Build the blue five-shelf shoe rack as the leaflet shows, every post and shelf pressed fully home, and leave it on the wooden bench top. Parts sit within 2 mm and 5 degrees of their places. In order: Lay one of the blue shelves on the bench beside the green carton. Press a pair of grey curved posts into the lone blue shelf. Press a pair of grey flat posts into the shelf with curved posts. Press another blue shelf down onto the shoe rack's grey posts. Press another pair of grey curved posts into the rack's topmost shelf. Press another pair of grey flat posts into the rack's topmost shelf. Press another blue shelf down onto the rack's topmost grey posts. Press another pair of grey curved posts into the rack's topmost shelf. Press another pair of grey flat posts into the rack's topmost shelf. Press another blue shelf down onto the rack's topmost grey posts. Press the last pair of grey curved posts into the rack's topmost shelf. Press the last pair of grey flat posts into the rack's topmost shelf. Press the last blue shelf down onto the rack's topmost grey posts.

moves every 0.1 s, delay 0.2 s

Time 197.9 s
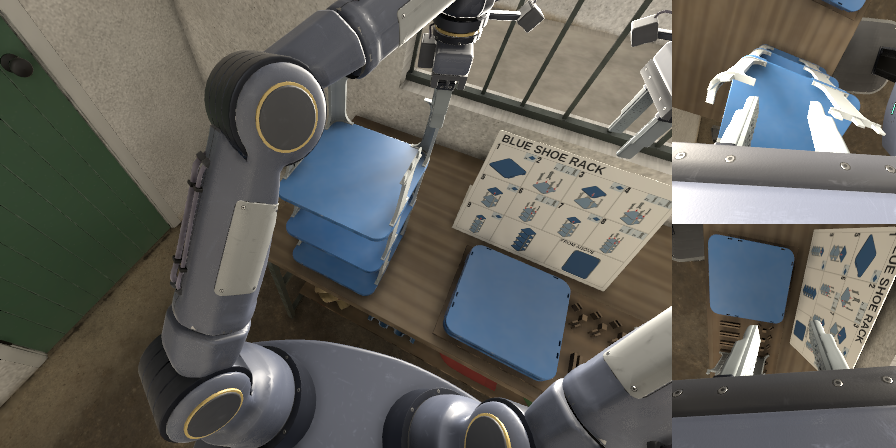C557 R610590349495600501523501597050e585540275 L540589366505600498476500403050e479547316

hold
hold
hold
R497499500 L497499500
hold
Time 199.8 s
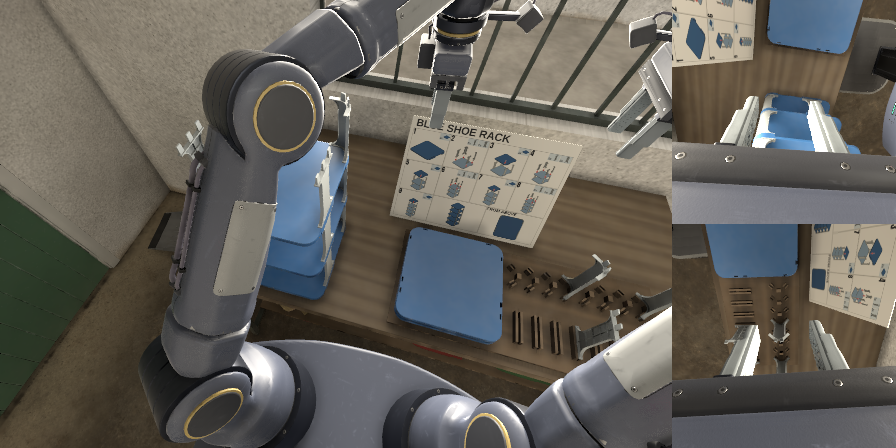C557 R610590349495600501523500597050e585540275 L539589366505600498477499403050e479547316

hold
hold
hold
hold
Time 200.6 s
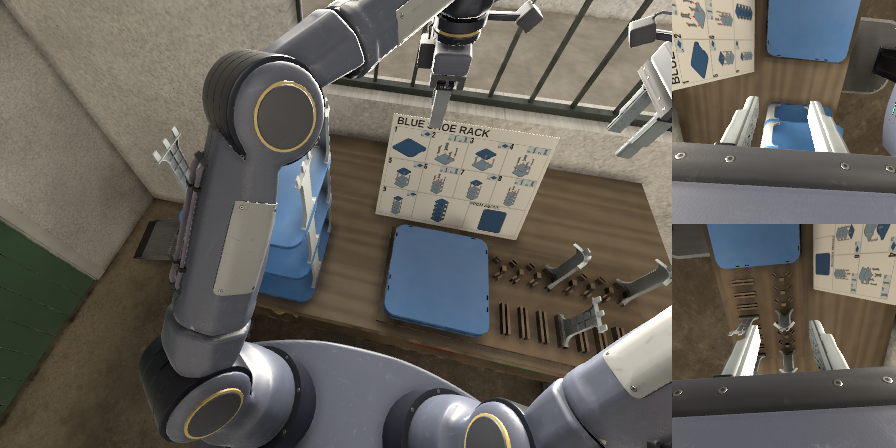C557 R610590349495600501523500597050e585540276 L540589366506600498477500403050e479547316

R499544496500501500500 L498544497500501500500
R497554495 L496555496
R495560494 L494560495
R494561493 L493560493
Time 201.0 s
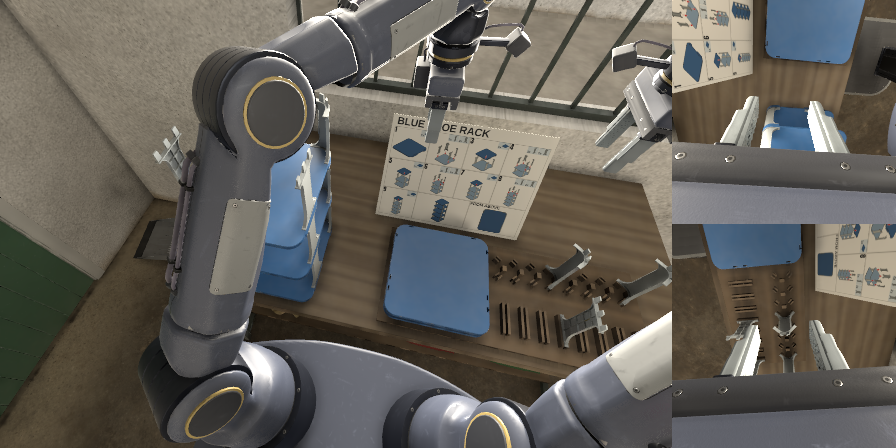C557 R610604348495600501524501597050e586540274 L540604365505600498476499403050e475546317

R492561492 L493561492
R492561491 L492562492
R492562491 L491562492
R491562491 L491563491
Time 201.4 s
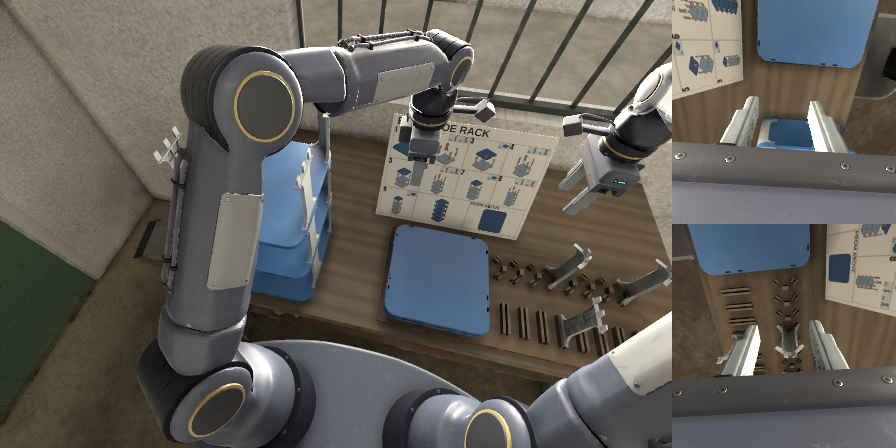C557 R608631346495600501524501597050e589543276 L537630363505600498476499403050e474548320

R491561490 L491562490
R491561489 L491562489
R491560489 L490559489
R490555490 L491555490
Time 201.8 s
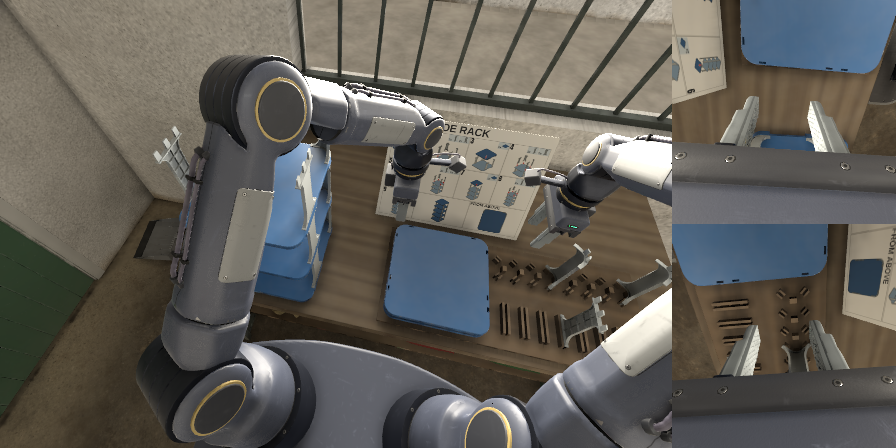C557 R604658342495600501524501597050e592550284 L534657359505600498476499403050e477555325

R492543491 L492543492
R494529494 L494530494
R496515496 L496515496
L498504498
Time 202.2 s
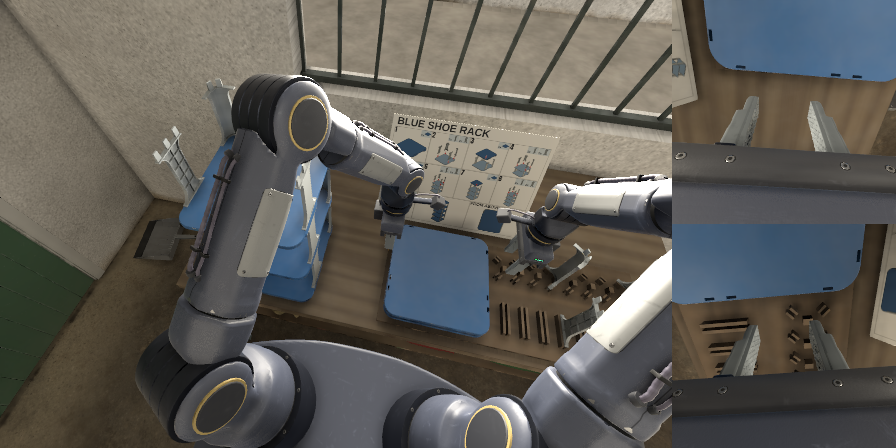C557 R601679338495600501524501597050e595558292 L531679356505600498476499403050e481563330

hold
hold
hold
hold
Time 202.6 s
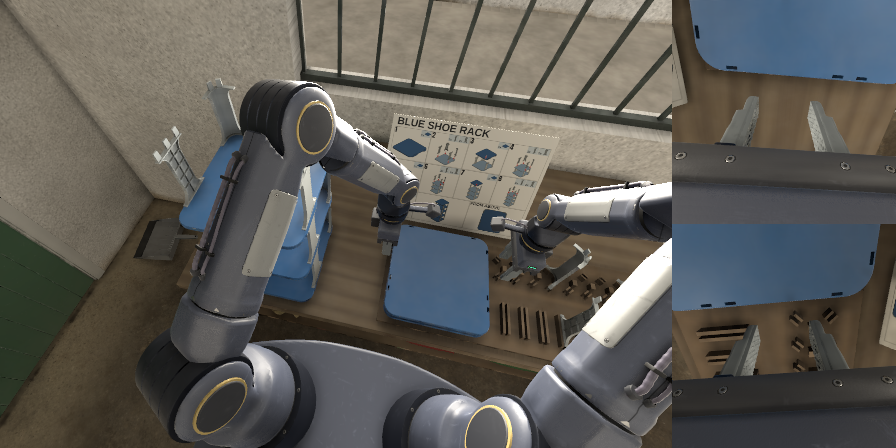C557 R601682338495600501524500597050e595559293 L530681355505600498476499403050e482564330

R500499500 L500499500
hold
R500499500 L500499499
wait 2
R499499499
R499505499 L500506499
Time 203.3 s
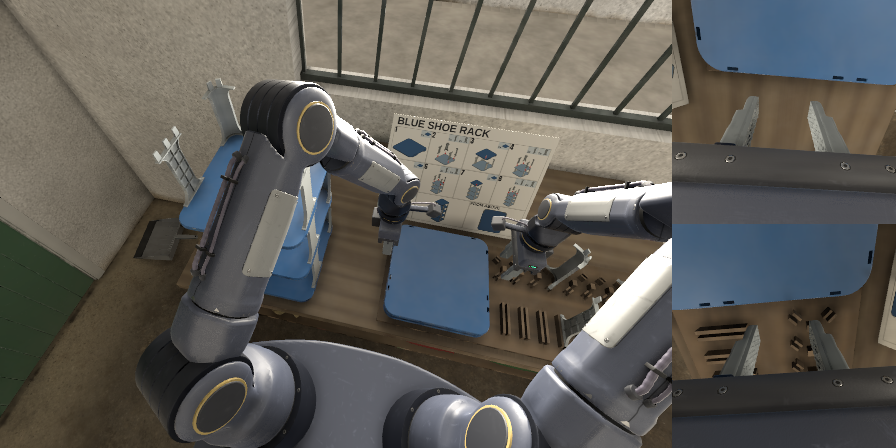C557 R601682338495600501524500597050e595559293 L531681355506600498476499403050e482564330

R498517499 L501518499
R498528500 L501528499
R498532500 L501533499
R497529499501500501500 L501530499501500500500
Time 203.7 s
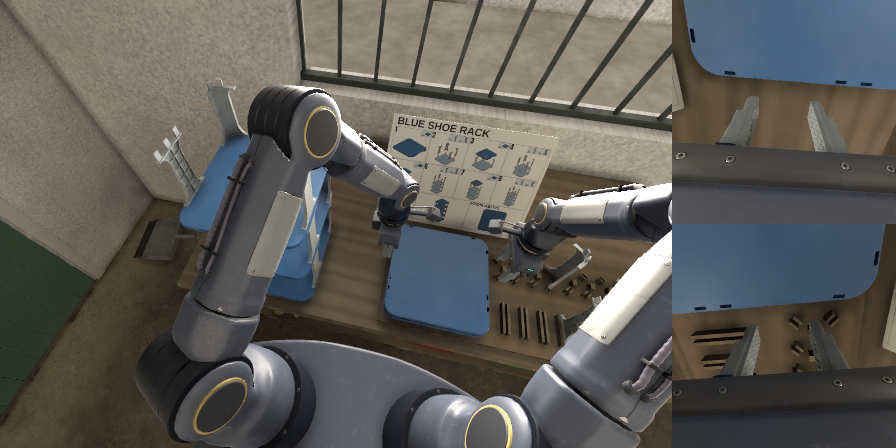C557 R601688338495600501524500597050e596563296 L531688355505600498476499403050e485568332

R496519500 L502520498
R495509500e496507509 L504509497
R492502501e492502508 L506503497
R492499501e494500505 L506500498500500500500
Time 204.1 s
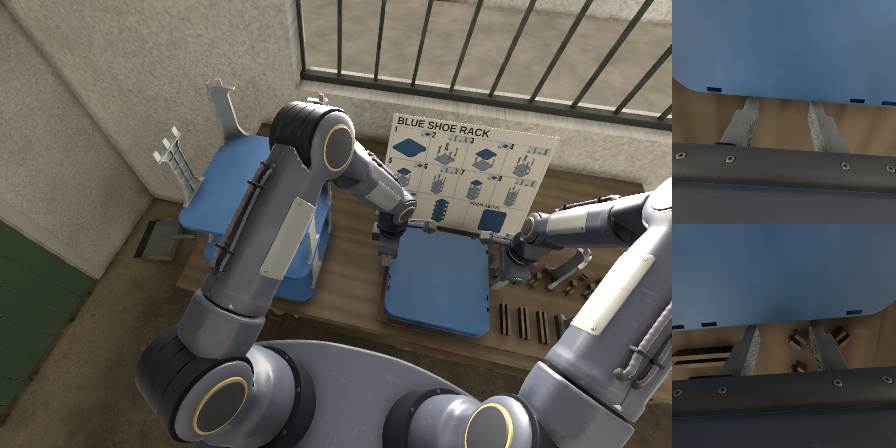C557 R599698338494600502524500597050e597570301 L533698354505600499476500403050e489575334

Re497501502
hold
hold
hold
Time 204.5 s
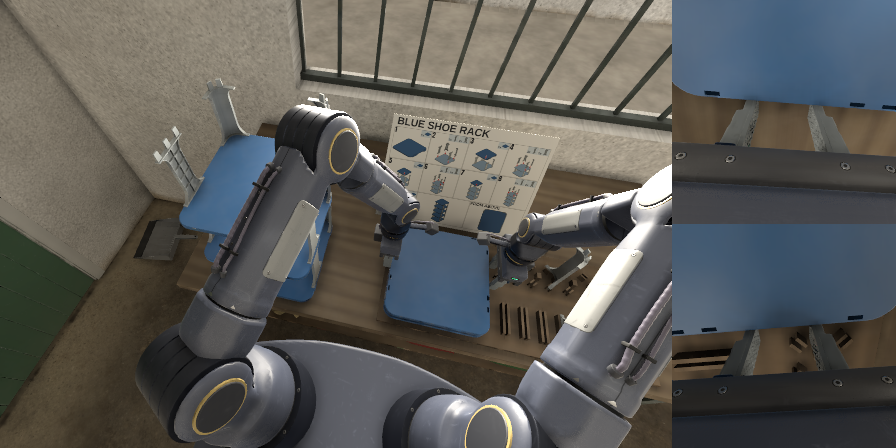C557 R599698338496600501524500597050e596569302 L533697355503600499476500403050e490575333

R492488501 L505489498
R492476500 L505476498
R491460499 L504459496
R490448497500499501500 L503447494
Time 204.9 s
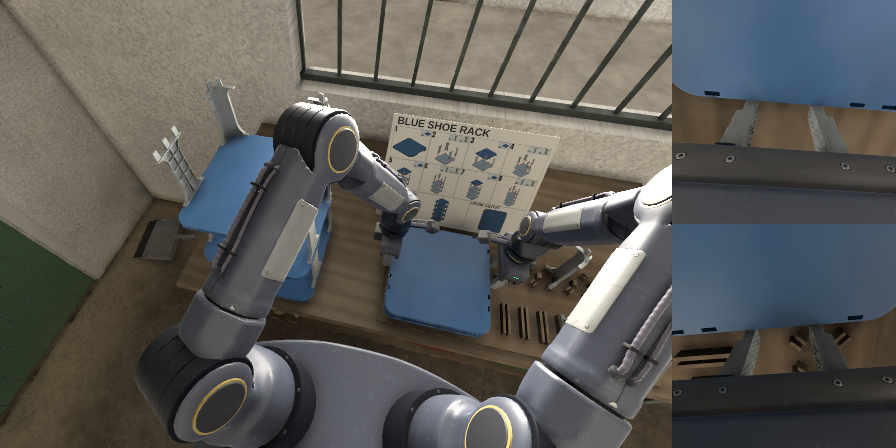C557 R599693338496600501524500597050e595566299 L533693354503600499476500403050e489572332

R489441495 L501440492
R487438494 L500437490
R486437493 L498436489
R485436493 L497435489
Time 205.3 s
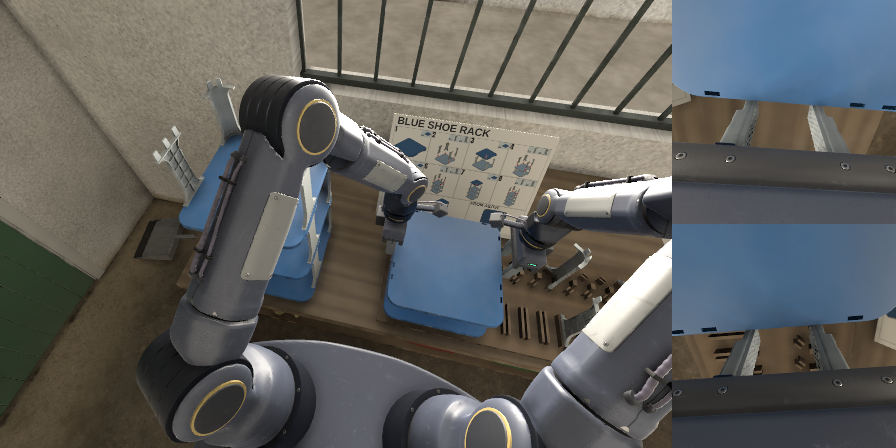C557 R597667336496600501524500597050e590550287 L531667352503600499476500403050e480557325

R483437493 L496436490
R482438495 L495436492
R481438497 L493437494
R479438499 L491437496
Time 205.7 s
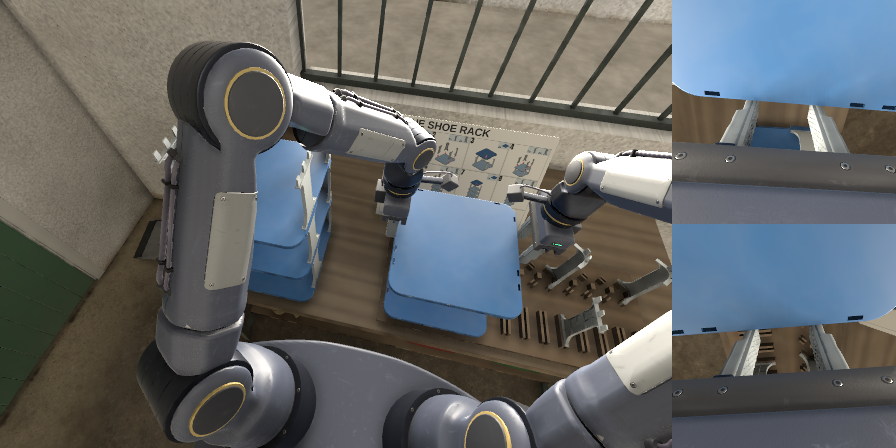C557 R594644333497600501524500597050e585538271 L527644350503600499476500403050e468543316

R475439501 L488439498
R472441504 L485440500
R468443507 L480442503
R463444509 L476443505
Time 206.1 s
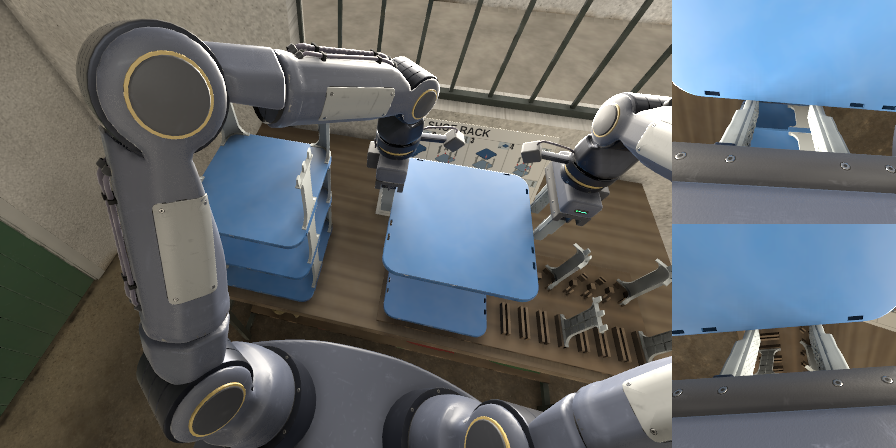C557 R587619334497600501524500597050e581533260 L520619350503600499476500403050e457536308

R457448511 L470448507
R453453513 L465453509
R447458515 L459458511
R442464517 L455463513
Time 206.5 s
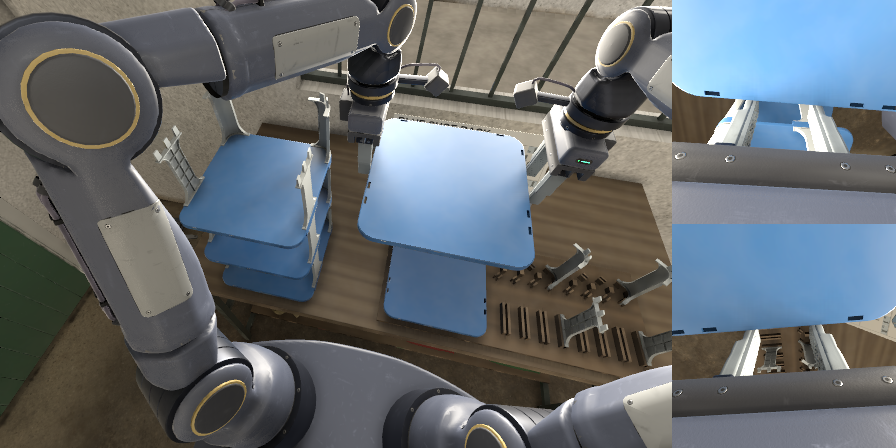C557 R573598338497600501524500597050e578532260 L506598355503600499476500403050e447533301

R439471518 L451471514
R437477518 L449477514
R435483517 L448484514
R434488517 L447488514
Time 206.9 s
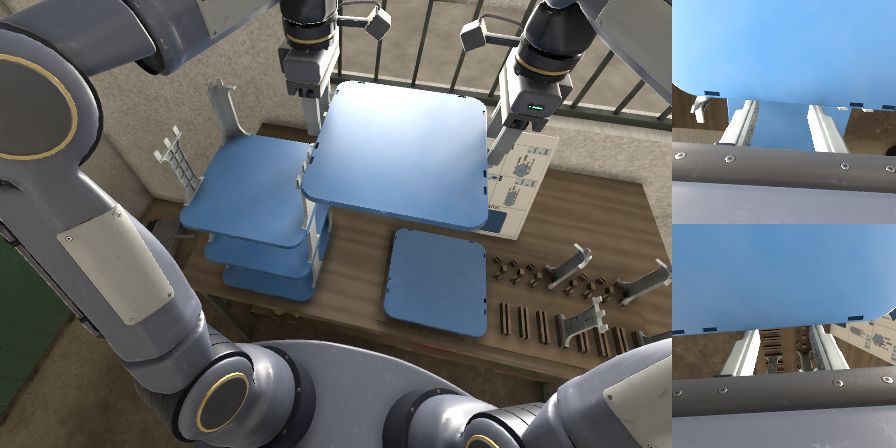C557 R551586346497600500524500597050e572533270 L484586362504600499476500403050e439532297

R433493517500499503500 L445493514
R433497517 L446497513499500498500
R433501516 L446501513
R433503515 L446503513499500499500
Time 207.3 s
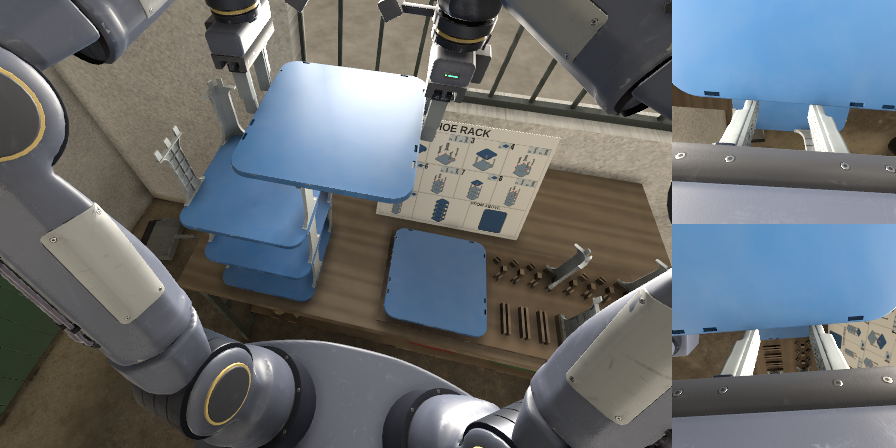C557 R526583354497600500523501597050e560536283 L459583369504600499477500403050e433533296

R433506514 L446505512
R437507513 L450507511
R448507510 L461507508
R462505507 L475505505
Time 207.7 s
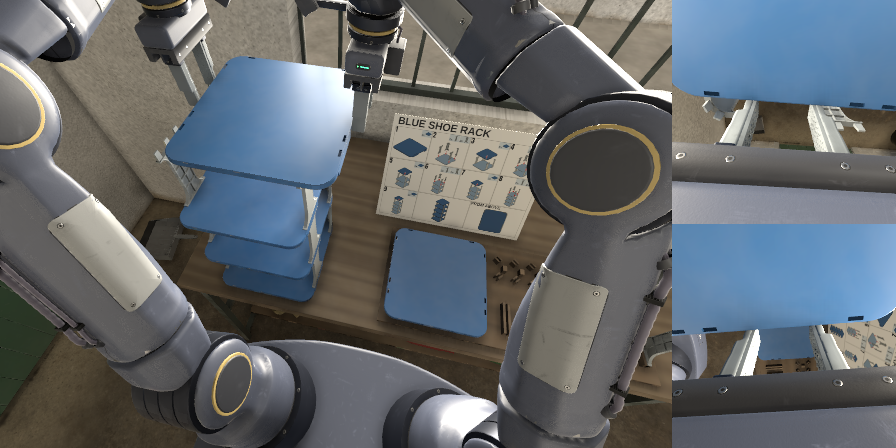C557 R501586360497600499523502597050e543543295 L434585376503600498477499403050e429535299

R478502502 L491502501e501502506
hold
hold
R495498499
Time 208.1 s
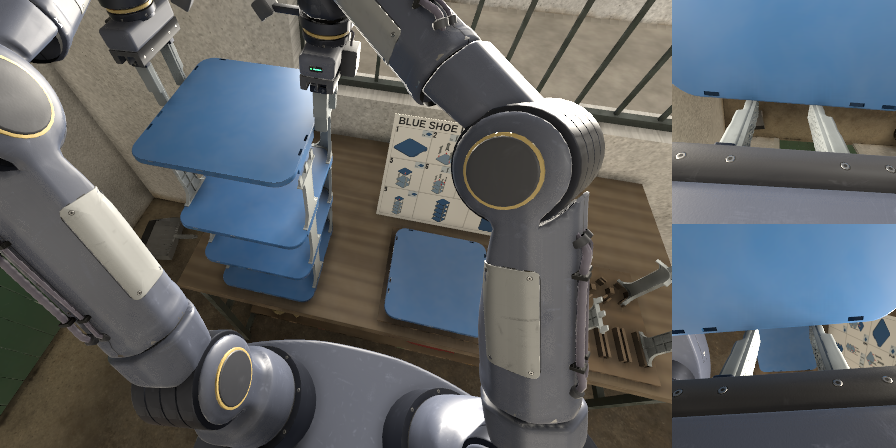C557 R492588362496600499523501597050e536548298 L426587378503600499477499403050e429536300

hold
R494500499 L507500497
R495506498 L508507497
R495512497 L508513496
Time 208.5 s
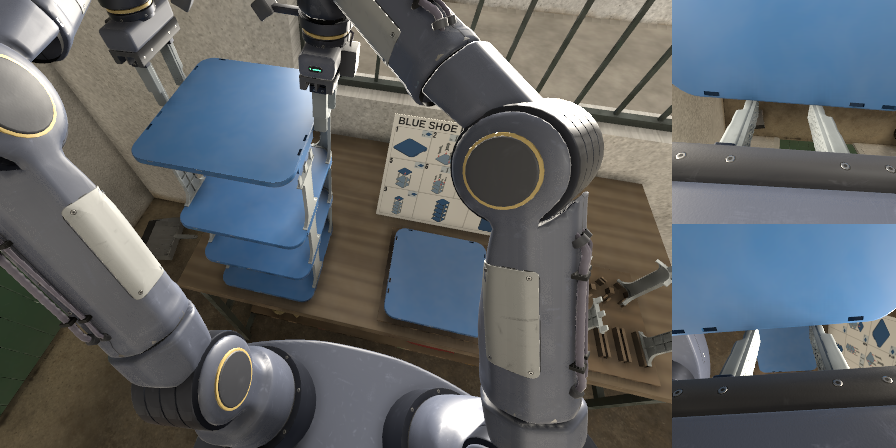C557 R492588363496600499523501597050e536548299 L425588378503600499477499403050e429536300

R495512497 L508513496
R495508498 L508508497
R495504498 L508504497
hold
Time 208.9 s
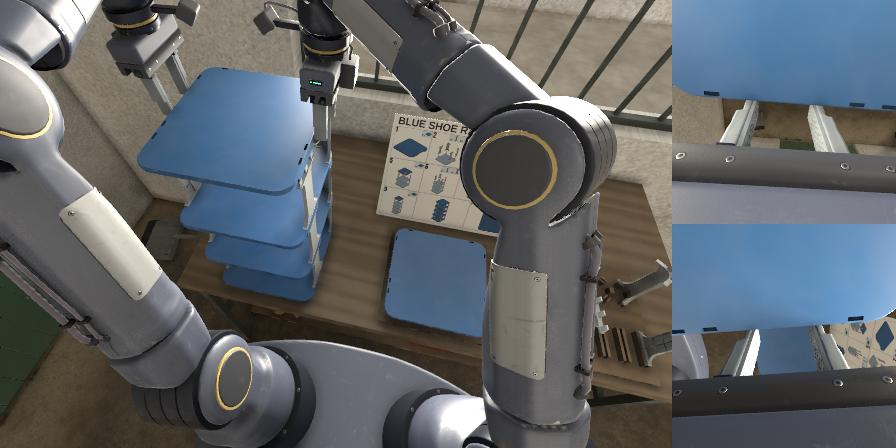C557 R492592362496600500523501597050e538547298 L425592378503600499477499403050e428536300

hold
R495498499 L508498497
R495492499 L508493497
R495488498 L508488497
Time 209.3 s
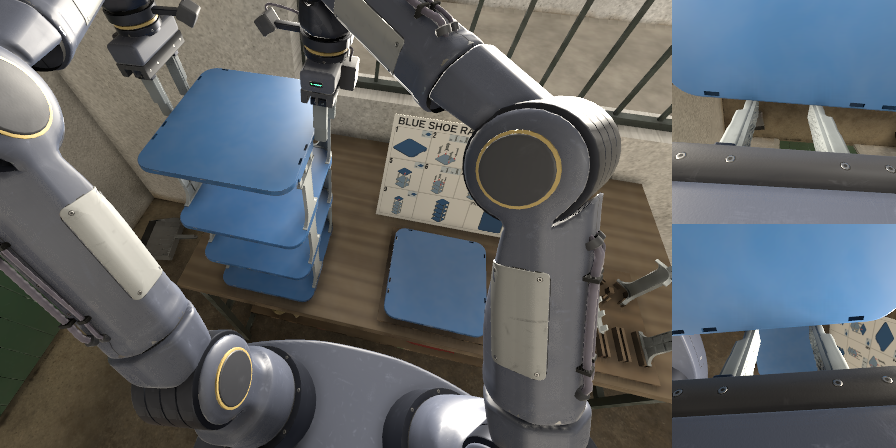C557 R492592362496600500523501597050e538547298 L425592378503600499477499403050e428536300

R495487497 L509487497499501498500
R496491498 L509491497
hold
hold
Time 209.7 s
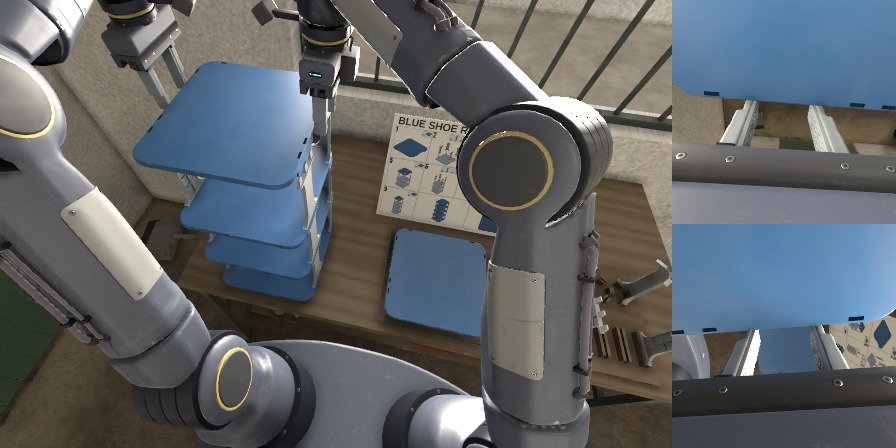C557 R492588362496600500523501597050e537547298 L426588378502600498477499403050e429536300

hold
R495505498 L508506497
R495512498501501503500 L508512497
R495512498 L509512497
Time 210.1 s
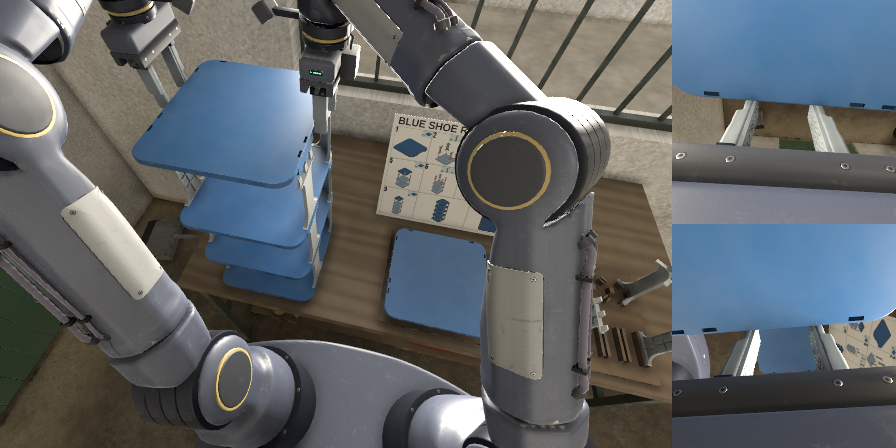C557 R492589362496600500523501597050e537547298 L426589378502600498477499403050e429536300

R496508498 L509508497
hold
hold
hold
